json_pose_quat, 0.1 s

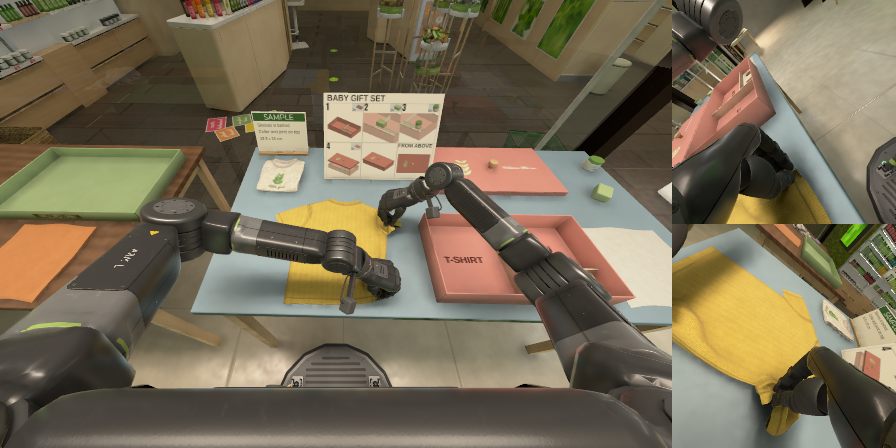R 511 -171 43, 0 -4 -100, 24 97 -4, 0, tips 17 41 126, 21 53 126, 7 52 127, -13 47 122, -28 49 109. L 284 -121 24, -1 -5 -100, 5 100 -5, 0, tips 14 -39 124, 19 -52 125, 3 -49 126, -13 -47 122, -28 -49 109. Base. Head 0 52. Camera 75 -1 614, 60 0 -80, 0 -100 0
{"right": {"position": [0.511, -0.171, 0.043], "rotation": [0.005, 0.123, 0.992, -0.021], "gripper": 0.000, "thumb": [0.017, 0.041, 0.126], "index": [0.021, 0.053, 0.126], "middle": [0.007, 0.052, 0.127], "ring": [-0.013, 0.047, 0.122], "little": [-0.028, 0.049, 0.109]}, "left": {"position": [0.284, -0.121, 0.024], "rotation": [0.003, -0.024, -0.999, 0.023], "gripper": 0.000, "thumb": [0.014, -0.039, 0.124], "index": [0.019, -0.052, 0.125], "middle": [0.003, -0.049, 0.126], "ring": [-0.013, -0.047, 0.122], "little": [-0.028, -0.049, 0.109]}, "base": [0.000, 0.000, 0.000], "head": [-0.002, 0.909]}

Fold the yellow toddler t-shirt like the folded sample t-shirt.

{"right": {"position": [0.513, -0.157, 0.053], "rotation": [0.002, 0.105, 0.994, -0.038], "thumb": [0.019, 0.078, 0.108], "index": [0.019, 0.031, 0.116], "middle": [0.005, 0.039, 0.120], "ring": [-0.013, 0.048, 0.122]}, "left": {"position": [0.284, -0.115, 0.026], "rotation": [0.003, -0.024, -0.999, 0.044], "thumb": [0.019, -0.070, 0.109], "index": [0.019, -0.035, 0.118], "middle": [0.005, -0.038, 0.120], "ring": [-0.013, -0.048, 0.122], "little": [-0.028, -0.050, 0.109]}}
